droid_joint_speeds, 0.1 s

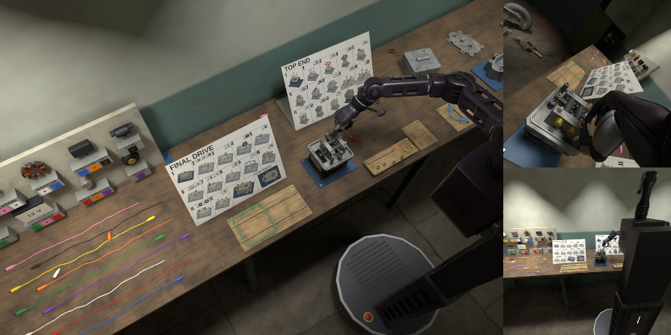R joints 73 21 -87 78 98 -50 -37, 514 56 206, -1 3 -100, 9 100 3, 4, tips 15 26 90, 15 49 91, 6 37 56, -8 35 50, -18 34 45. Torso joints 797. Base. Camera -44 699 1407, 44 -20 -88, -49 -87 -5

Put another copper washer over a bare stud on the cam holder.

[-0.02, -0.12, 0.02, -0.18, 0.03, -0.01, -0.09, 1.00, -0.005, 0.011, 0.001, 0.000, 0.000, 0.000, 0.000, 0.000, 0.000, 0.000, 0.000, 0.000, 0.000, 0.000, 0.000, 0.000, 0.000, 0.000, 0.00]
